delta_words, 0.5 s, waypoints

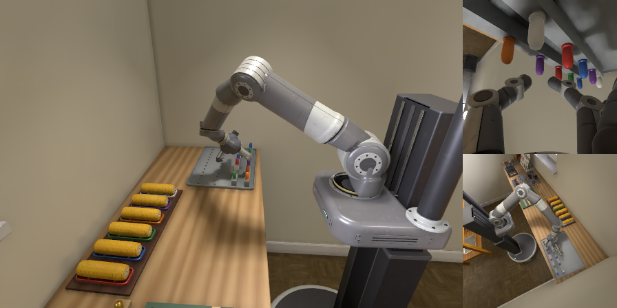R 69 562 1155, 57 68 45, -62 0 78, 26, tips 0 -26 176, 30 123 159, 0 23 178, -30 120 161. Base. Camera 660, 0 43 90, 100 -1 0

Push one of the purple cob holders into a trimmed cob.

R right 15 down 27 away 13 close 7t500505500i500503498m500495500r500504496 B500500501
